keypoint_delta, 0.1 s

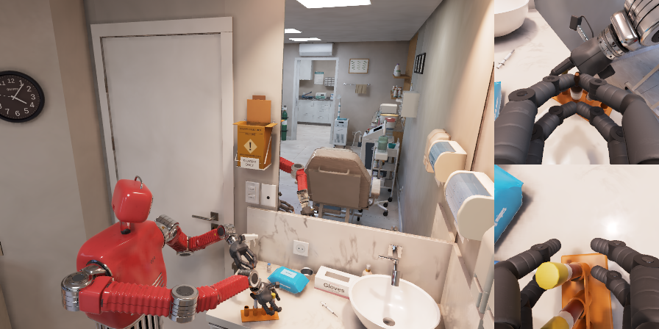R 134 1042 1225, 53 80 27, 8 27 -96, 32, tips 18 -24 147, 18 23 146, -18 25 146, -18 -25 147. L 23 913 1317, 54 43 -72, -78 -6 -62, 0, tips 19 8 146, 18 -8 146, -18 -5 146, -18 5 146. Camera 1099, 0 29 96, 100 -1 0

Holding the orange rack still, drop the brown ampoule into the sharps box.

R501500500499499504499502495t500500500i500502500m500500500r500500500 L513468514522467500514467496t500488494i500517492m500515493r500485493
